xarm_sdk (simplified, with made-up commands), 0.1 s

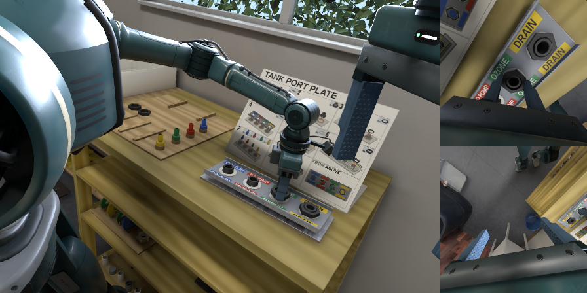R 383 -291 1226, 0 0 -100, 0 100 0, 110. L 537 121 911, 0 0 -100, -42 -91 0, 43. Base. Camera 198 -449 1341, 24 85 -46, 97 -20 13
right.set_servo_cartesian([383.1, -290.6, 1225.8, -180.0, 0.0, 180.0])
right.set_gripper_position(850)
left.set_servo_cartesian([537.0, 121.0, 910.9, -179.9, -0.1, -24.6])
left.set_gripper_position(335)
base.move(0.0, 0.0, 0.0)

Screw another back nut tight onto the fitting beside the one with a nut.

right.set_servo_cartesian([383.1, -290.5, 1225.6, -180.0, 0.0, 180.0])
left.set_servo_cartesian([537.8, 120.4, 912.1, -180.2, -0.5, -25.7])
left.set_gripper_position(274)
base.move(-0.1, 0.0, 0.0)
